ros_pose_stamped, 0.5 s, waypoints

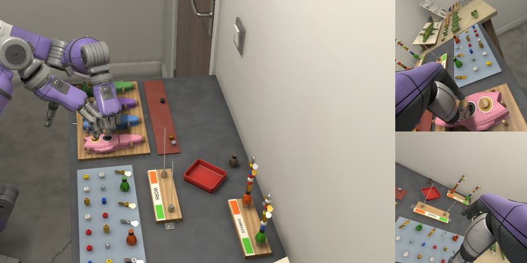R 521 -254 302, 0 0 -100, 100 0 0, 96, tips 15 -12 123, 21 106 124, 4 106 125, -13 107 122. L 533 0 78, 0 0 -100, -50 86 0, 6, tips 15 -32 124, 16 -63 126, 7 -44 68, -10 -41 60. Base. Camera 828 -1165 1088, -2 76 -65, 100 7 6
right_pose: {position: {x: 0.5207, y: -0.2545, z: 0.3020}, orientation: {x: 0.707, y: 0.707, z: 0.000, w: 0.000}}
right_gripper: {position: 0.0960}
right_thumb: {thumb_x: 0.0149, thumb_y: -0.0120, thumb_z: 0.1231}
right_index: {index_x: 0.0211, index_y: 0.1056, index_z: 0.1242}
right_middle: {middle_x: 0.0039, middle_y: 0.1063, middle_z: 0.1253}
right_ring: {ring_x: -0.0125, ring_y: 0.1067, ring_z: 0.1216}
left_pose: {position: {x: 0.5327, y: 0.0000, z: 0.0778}, orientation: {x: 0.261, y: -0.965, z: 0.001, w: 0.000}}
left_gripper: {position: 0.0058}
left_thumb: {thumb_x: 0.0149, thumb_y: -0.0324, thumb_z: 0.1242}
left_index: {index_x: 0.0156, index_y: -0.0626, index_z: 0.1256}
left_middle: {middle_x: 0.0067, middle_y: -0.0437, middle_z: 0.0679}
left_ring: {ring_x: -0.0100, ring_y: -0.0411, ring_z: 0.0597}
base: {forward: 0.0000, left: 0.0000, turn_left: 0.000}

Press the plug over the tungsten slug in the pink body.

left_pose: {position: {x: 0.5327, y: 0.0000, z: 0.0900}, orientation: {x: 0.261, y: -0.965, z: 0.001, w: 0.000}}
left_gripper: {position: 0.0000}
left_thumb: {thumb_x: 0.0157, thumb_y: -0.0390, thumb_z: 0.1225}
left_index: {index_x: 0.0156, index_y: -0.0571, index_z: 0.1237}
left_middle: {middle_x: 0.0067, middle_y: -0.0437, middle_z: 0.0665}
left_ring: {ring_x: -0.0099, ring_y: -0.0413, ring_z: 0.0594}
base: {forward: 0.0000, left: 0.0002, turn_left: 0.000}
